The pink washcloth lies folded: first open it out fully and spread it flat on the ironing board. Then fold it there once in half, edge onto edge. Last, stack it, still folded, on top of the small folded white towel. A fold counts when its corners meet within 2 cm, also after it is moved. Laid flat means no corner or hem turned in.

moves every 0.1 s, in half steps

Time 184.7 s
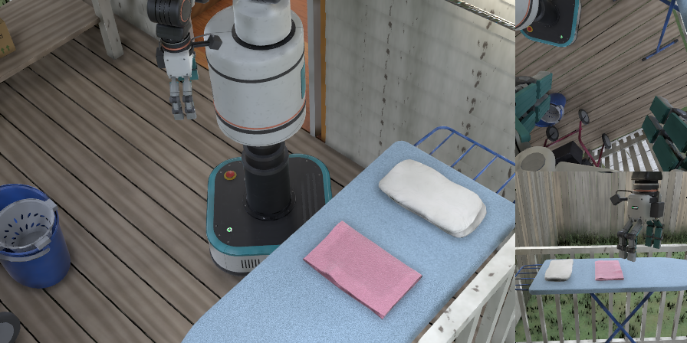C549 R437785557500600500501500400120e475684664

R501498503500500500460
R519508483500506500460
R548526455500514500460
R565536436502518501460
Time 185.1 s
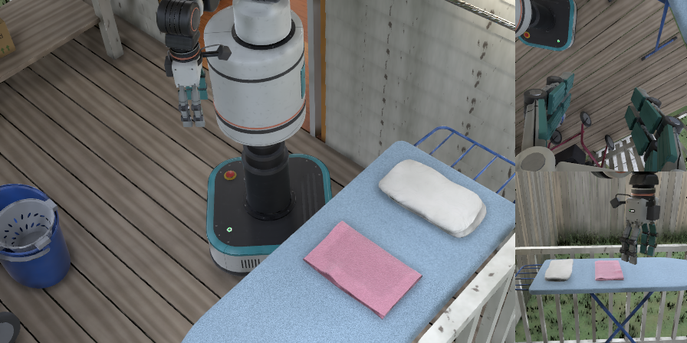C549 R441788552500600500496500400080e474684659

R569538431503520499460
R568538433501520498469
R567536435499520497500
R567536435499520497500
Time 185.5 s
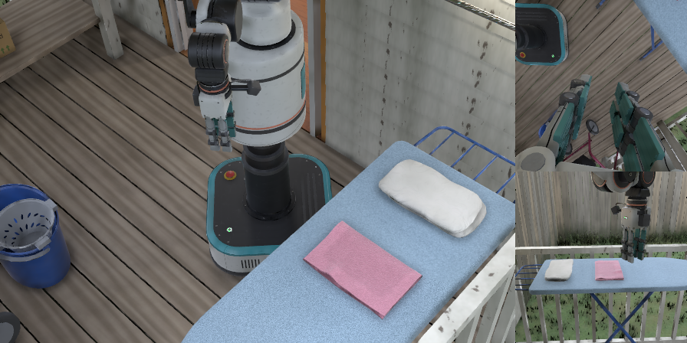C549 R458798535501600502479502402034e474688644

R568538433500520500500
R568538433500520500500
R568538433501520498500
R566536434501520498500
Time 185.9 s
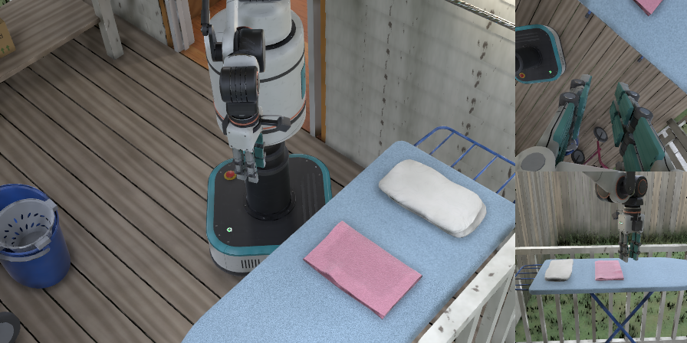C549 R474807519501600503464503407034e477695628

R566536434501520498500
R566538434501520498500
R566538434498520499500
R568536433498520499500
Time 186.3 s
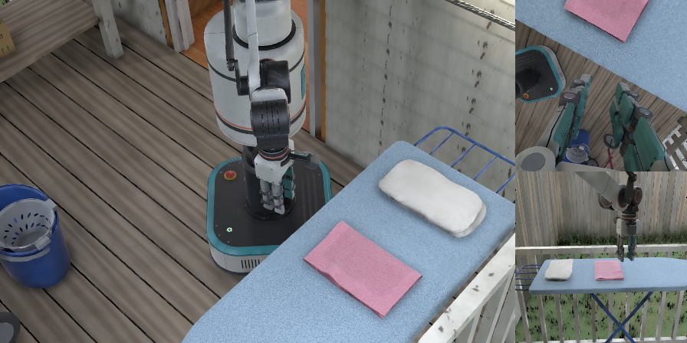C549 R489816504502600503450503414034e481704613

R567536435501520498500
R566538434501520498500
R566538434501520498500
R566536434499520497500
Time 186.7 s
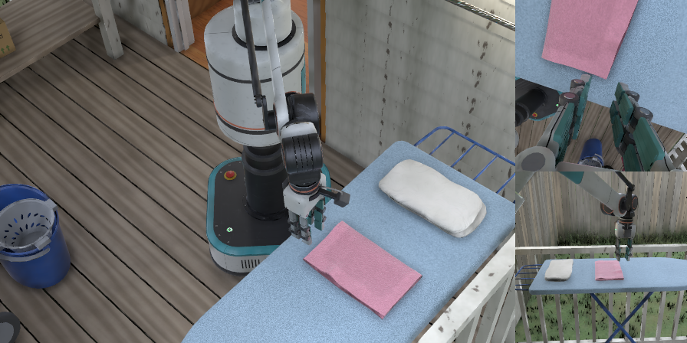C549 R504825489503600504437505423034e488717599

R566536434498520499500
R546526453498514499500
R519510481
hold
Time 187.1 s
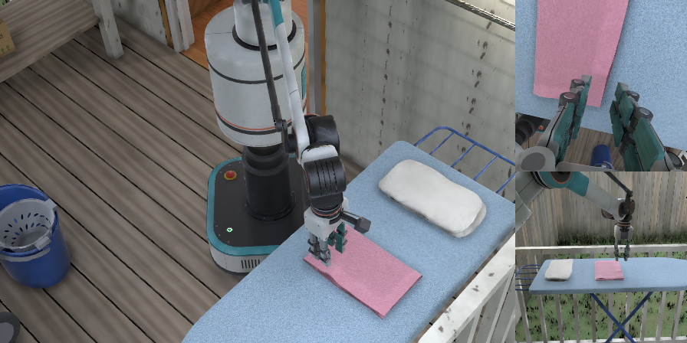C549 R512831480503600504431505428034e492728590

hold
R497496501500500500500
hold
R501502496
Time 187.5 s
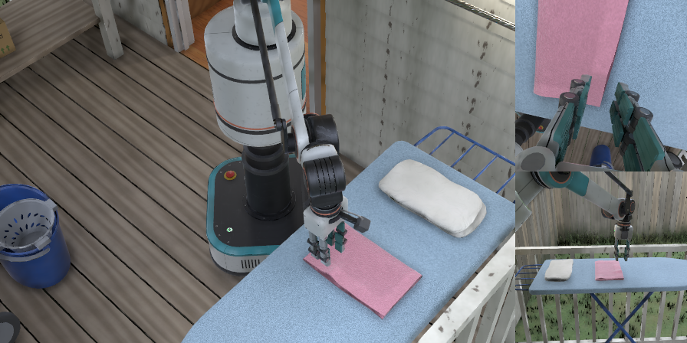C549 R512830480503600504431505428034e492728590

R514518484
R528534469
R534542463
R531544466
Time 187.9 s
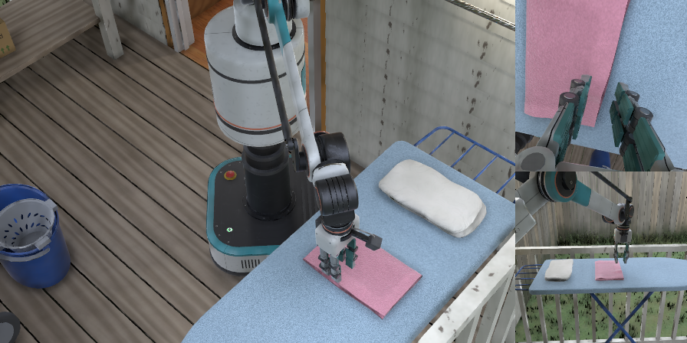C549 R518839473503600504431505428034e495738585

R517544481
R506540494
R500520500499502497500
hold
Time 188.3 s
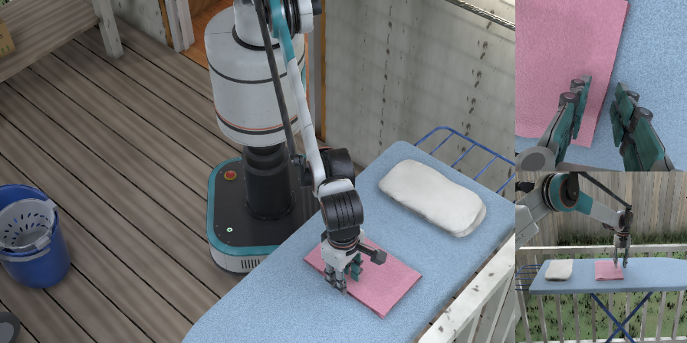C549 R520846471504600504430505429034e497746581

R497496501500500500500
hold
R499498502
R499502504
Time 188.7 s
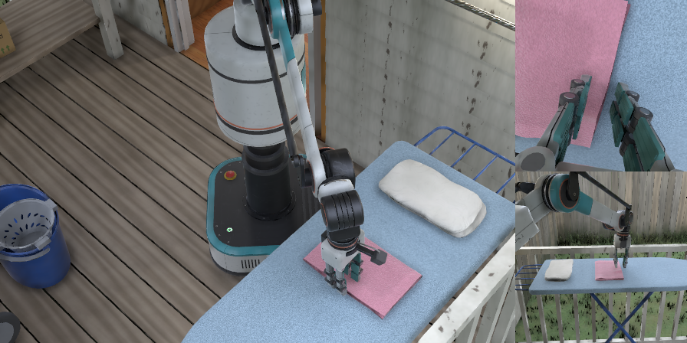C549 R520846471504600504430505429034e497746581

R499504504
R499506502
R499506502
R497506501
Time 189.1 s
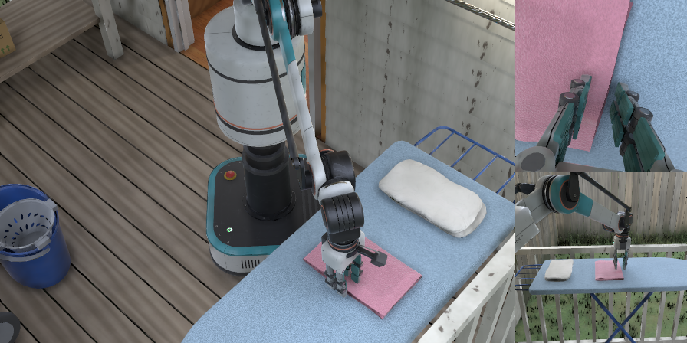C549 R521848471504600504430505429034e497747581

R497506501
R497508501
R499508502
R499508502
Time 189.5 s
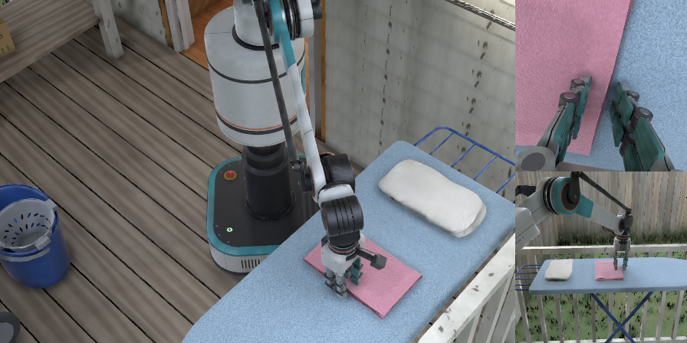C549 R520850471504600504430505429034e497748580

R499508502
R497496501
R497494501
hold
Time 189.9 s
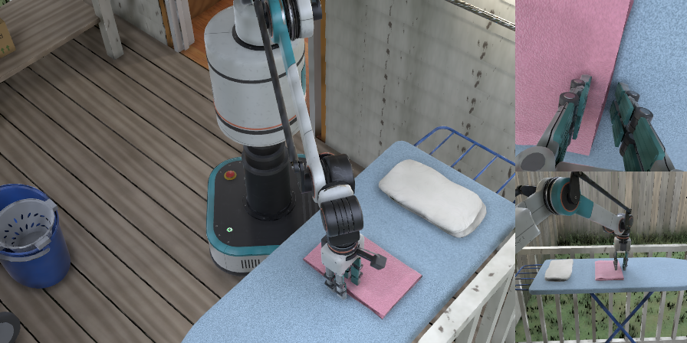C549 R520850471504600504430506429034e497748580

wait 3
R499500502
R499502502
hold
hold
R499500502500500500466
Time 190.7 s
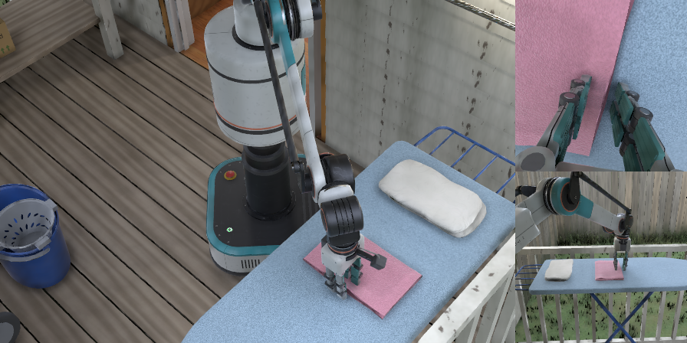C549 R520850471504600504430506429034e497748580

hold
hold
hold
R496500501
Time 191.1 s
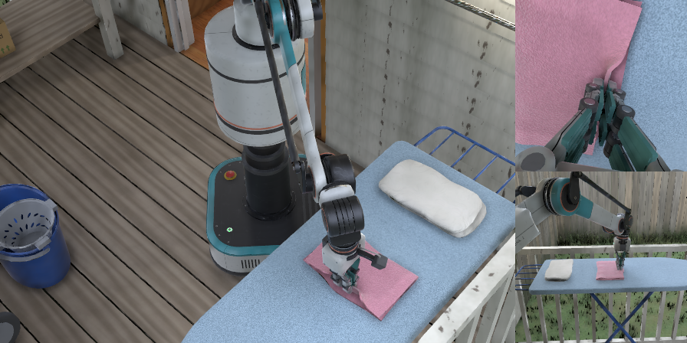C549 R521850471504600505430506429003e497749580

hold
hold
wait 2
R482500485495500502500
R466500471492500506500
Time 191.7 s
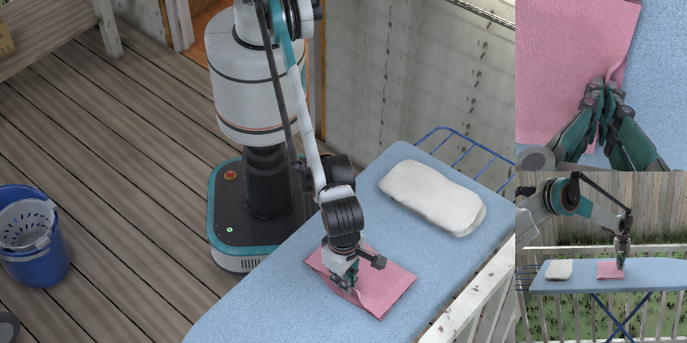C549 R520850470503600504430505429003e497749580

R459500465491500507500
R459500465490498509500
R461500465490498509500
R462500463491500507500
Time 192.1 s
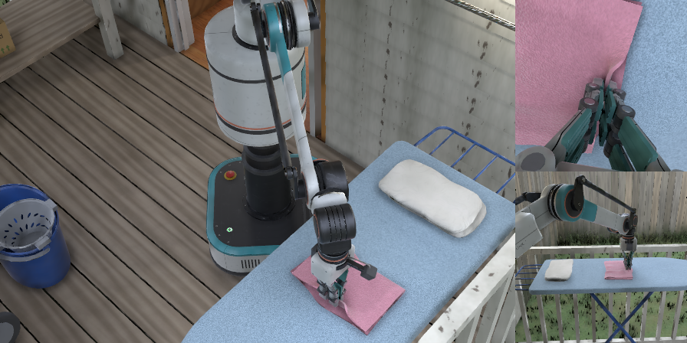C549 R512850462497600498431497428003e495754578

R462500463489500507500
R463500466489500507500
R473500480
R487500493497500503500
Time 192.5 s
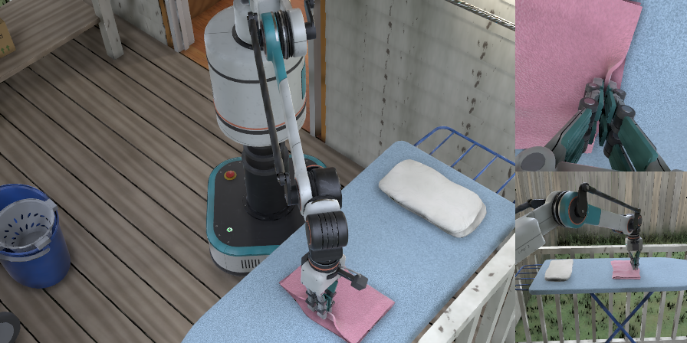C549 R506850456494600494431491428003e493758576

hold
hold
R502492507487500512500
R510482514475500523500
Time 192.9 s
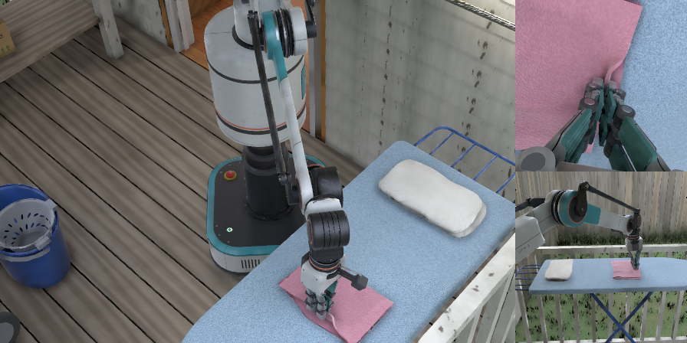C549 R506850456492599492431489429003e494755578

R517476523472500526500
R522474527474500525500
R532470535480500521500
R542466544487500512500
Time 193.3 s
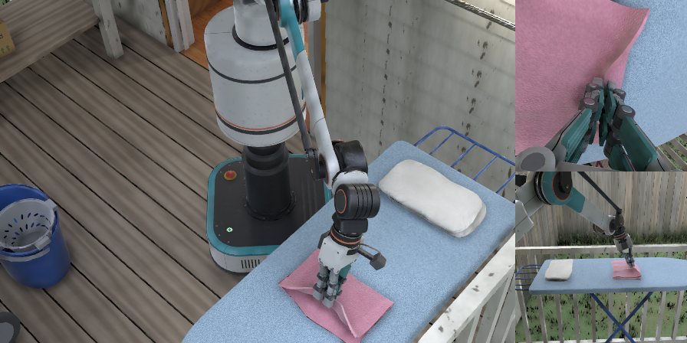C549 R510846460474593473435463433003e501739586

R544470549500500500500
R542476549513500488500
R541480546522500480500
R541484546526500475500
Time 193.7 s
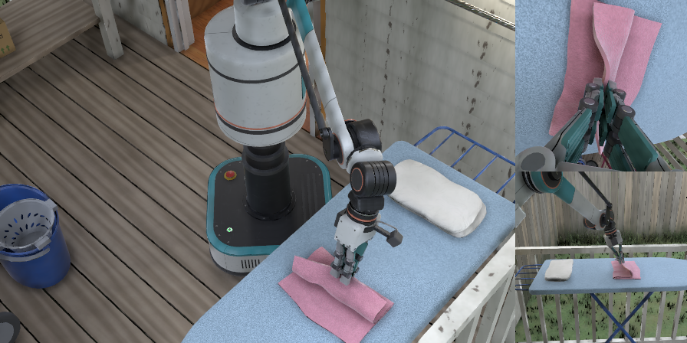C549 R521840472478595478434469432003e504732591

R546486550526500473500
R552488557526500475500
R560494565522500478500
R566502572517500483500
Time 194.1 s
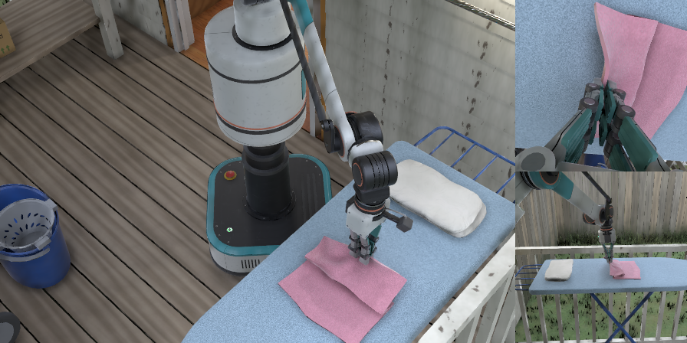C549 R533838484495600495430493428003e504729593

R568510573507500492500
R565516569499500502500
R558520563495500507500
R550520556494500506500
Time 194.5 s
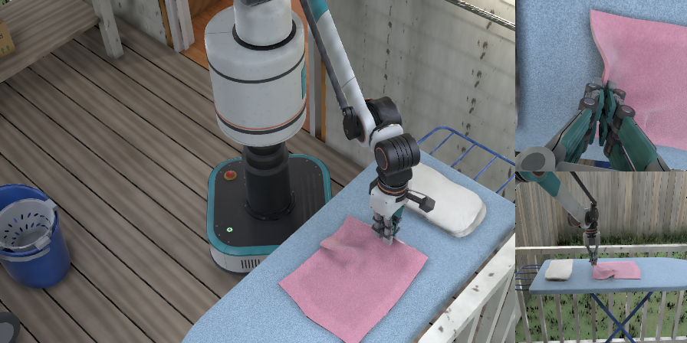C549 R547842499495600495430493429003e510724599

R547520553494500506500
R542516549493500508500
R525508530
hold
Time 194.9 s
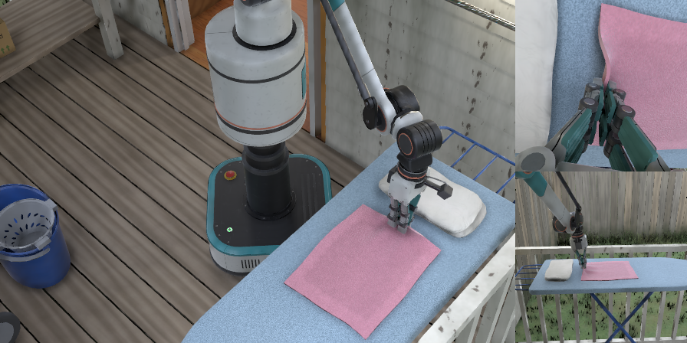C549 R556846508490599490431486429003e516722603

hold
hold
hold
hold
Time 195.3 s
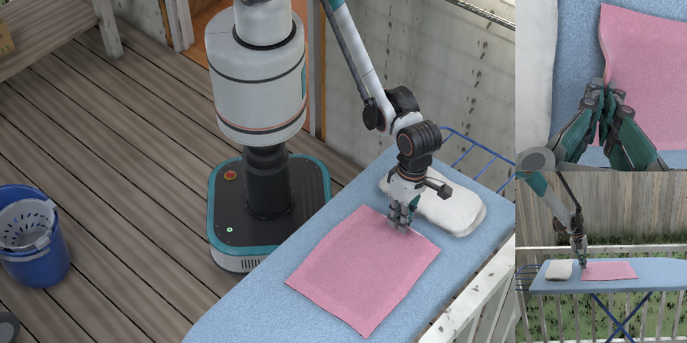C549 R556847508490599491431487429003e516722603

hold
R499494504
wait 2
R497496501
hold
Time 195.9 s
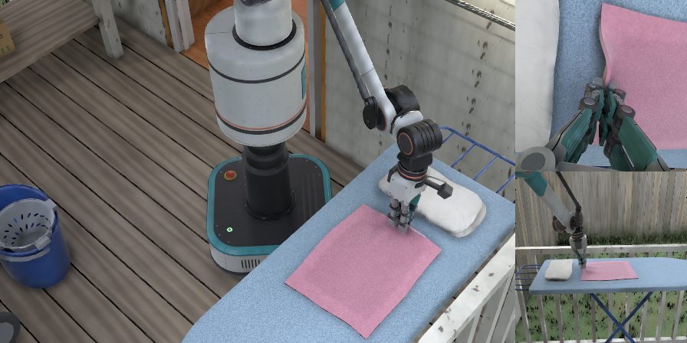C549 R556846508490599491431486429003e516722603

R497496501498500499532
hold
hold
hold
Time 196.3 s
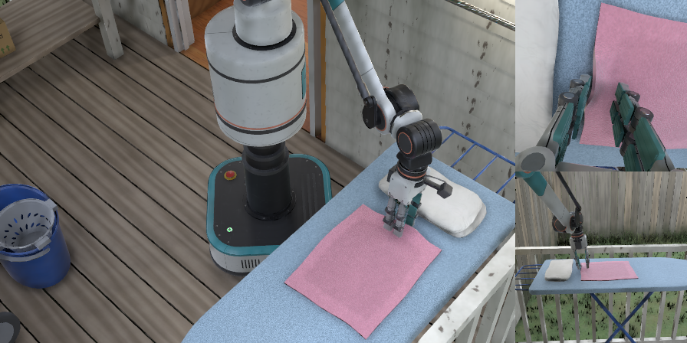C549 R556846508490599490431486429035e516722603

hold
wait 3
R500488506499500502500
R502470511496500505500
R497458520494500504500
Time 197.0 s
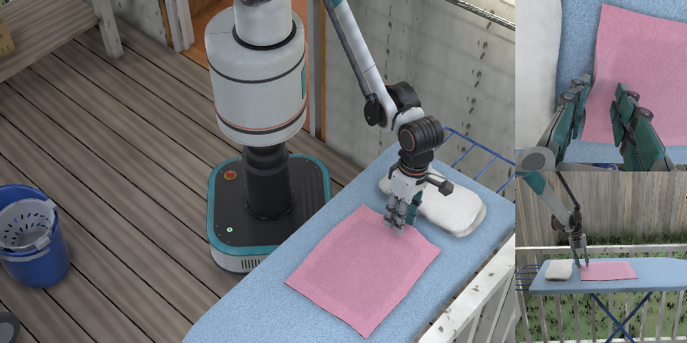C549 R557844509489599489431484429035e516720605

R483458530497500501500
R470466538503500497500
R462472542506500494500
R459476543506500494500
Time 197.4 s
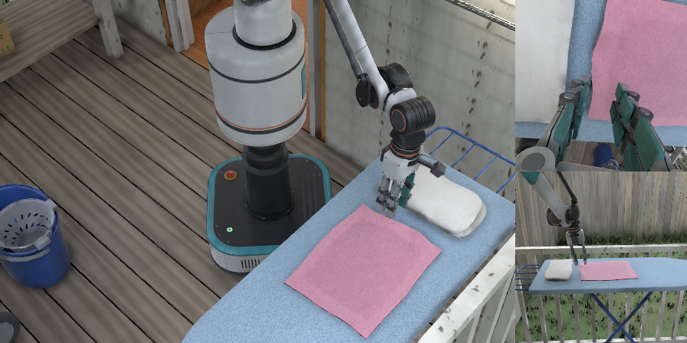C549 R551836516490599490431486429035e512712611

R459478545506500494500
R466482537506500494500
R481488519
hold
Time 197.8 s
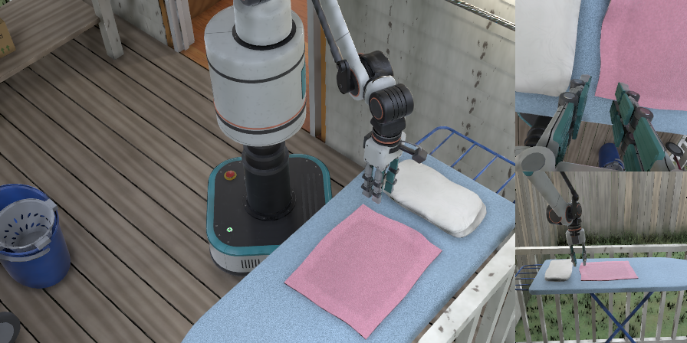C549 R545833524494600493431491429035e507706616

hold
hold
hold
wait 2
R496498501
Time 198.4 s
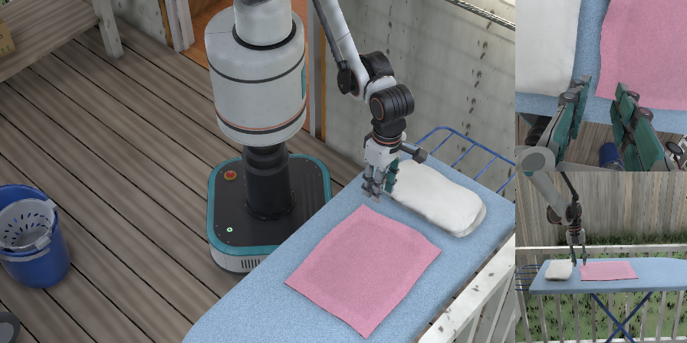C549 R545833523494600494431491429035e507706616

hold
R497496503
hold
R500498500
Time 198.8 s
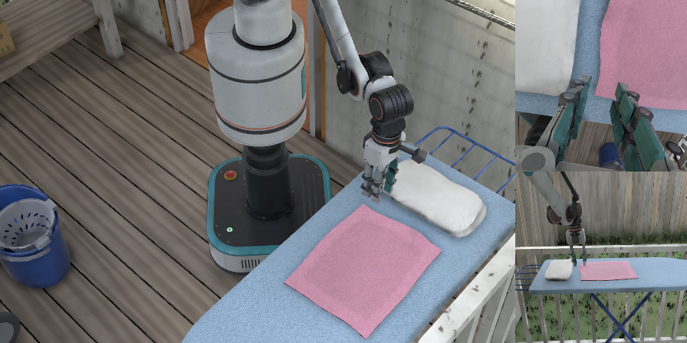C549 R544833523494600494431491429035e507706616

R515510486500498500500
R533524471
R542532464500498500500
R542532466500498500500
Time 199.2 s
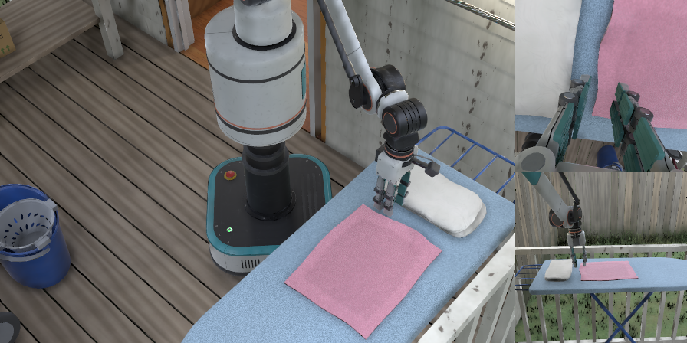C549 R552839517494600494432491427035e511712610

R537532468500498500500
R531534473498498499500
R519536483
R506534496
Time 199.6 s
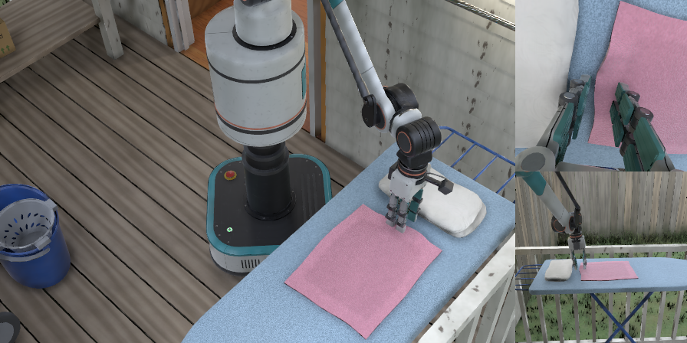C549 R558848512494600494432491427035e516721604

R499526502
R499518502
R499508502
hold
hold
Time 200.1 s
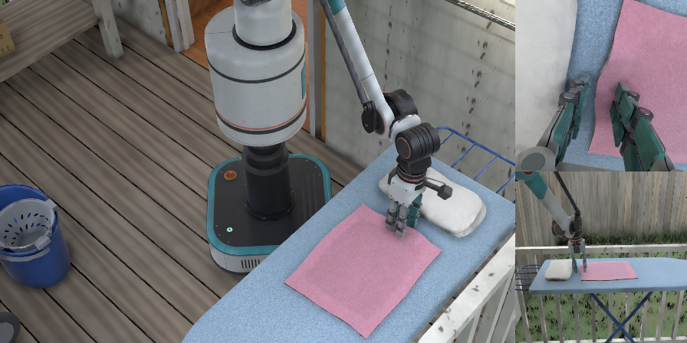C549 R558851512494600493432491427035e517724602

R497500501
R497502501
hold
hold
R497502501500498500465
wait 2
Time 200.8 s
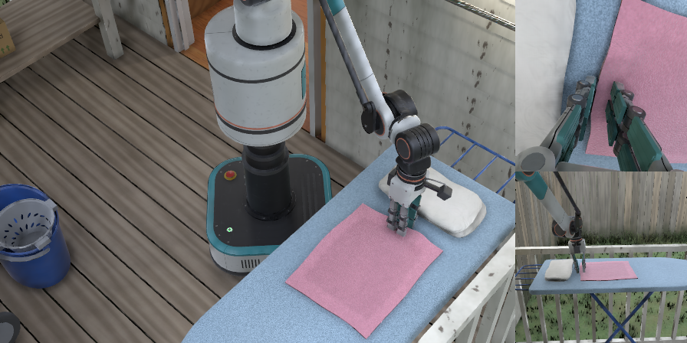C549 R558851511494600493433491426013e517724602

R501502504
hold
hold
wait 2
R492498497514500490500
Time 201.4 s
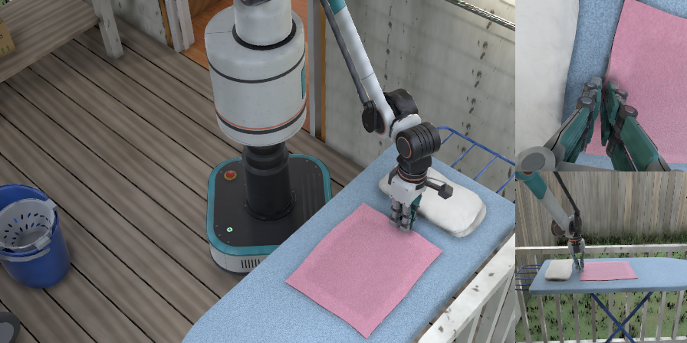C549 R558851511494600492433490426007e517724602

R487490493524500479500
R482486490528500474500
R482484490528500474500
R482484490528500474500
